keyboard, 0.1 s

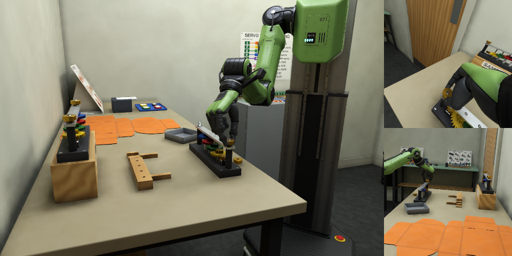R 101 213 715, 20 95 -24, -76 -1 -65, 9, tips 8 31 123, 17 64 125, 7 46 63, -10 43 55. Base. Camera 312, 0 24 97, 100 0 0

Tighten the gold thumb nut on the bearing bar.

> k1 e1 l1 x9
